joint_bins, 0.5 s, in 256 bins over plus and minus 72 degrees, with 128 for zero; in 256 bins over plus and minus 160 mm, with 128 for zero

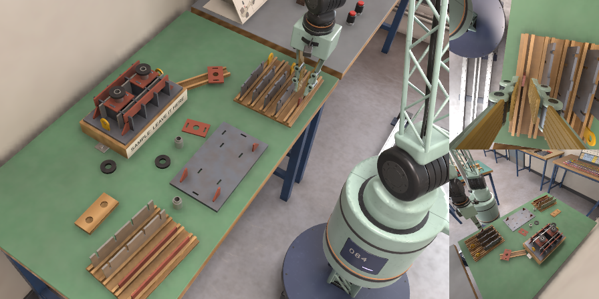R joints 119 15 139 1 26 -121, -187 -405 921, 1 0 -100, 2 -100 0, 19. Torso joints 21. Base. Camera 878 -60 2001, -52 -31 -80, -54 84 3

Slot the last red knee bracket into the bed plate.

128 132 130 128 123 128 28 128 128 128 128
